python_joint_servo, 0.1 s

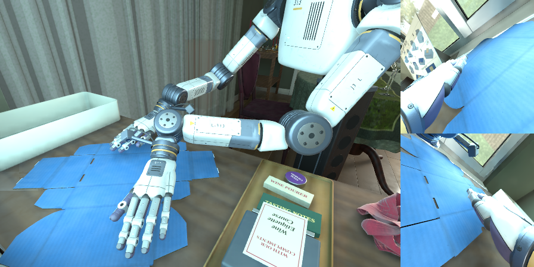R joints 33 19 -49 80 25 -36 15, 640 -28 723, 26 16 -95, 81 50 31, 28, tips 55 104 74, 27 141 100, 4 153 102, -18 145 98, -40 121 88. L joints 33 3 -25 63 -40 -89 86, 649 262 722, 13 28 -95, -39 -87 -31, 28, tips 56 -104 74, 26 -140 101, 5 -153 102, -18 -145 97, -39 -121 88. Torso joints 655. Camera 632 576 1099, -26 -84 -47, -96 29 2
right.servo_j([0.580, 0.332, -0.857, 1.392, 0.428, -0.637, 0.254])
right.gripper.move(0.028)
right.move_thumb(0.055, 0.104, 0.074)
right.move_index(0.027, 0.141, 0.100)
right.move_middle(0.004, 0.153, 0.102)
right.move_ring(-0.018, 0.145, 0.098)
right.move_little(-0.040, 0.121, 0.088)
left.servo_j([0.572, 0.045, -0.435, 1.107, -0.692, -1.555, 1.501])
left.gripper.move(0.028)
left.move_thumb(0.056, -0.104, 0.074)
left.move_index(0.026, -0.140, 0.101)
left.move_middle(0.005, -0.153, 0.102)
left.move_ring(-0.018, -0.145, 0.097)
left.move_little(-0.039, -0.121, 0.088)
torso.move(0.655)

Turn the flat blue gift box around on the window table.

right.servo_j([0.581, 0.332, -0.866, 1.372, 0.443, -0.616, 0.239])
right.move_thumb(0.056, 0.104, 0.075)
right.move_index(0.027, 0.144, 0.096)
right.move_ring(-0.017, 0.144, 0.099)
right.move_little(-0.040, 0.120, 0.088)
left.servo_j([0.575, 0.038, -0.434, 1.077, -0.697, -1.544, 1.522])
left.move_index(0.026, -0.143, 0.098)
left.move_little(-0.040, -0.123, 0.085)
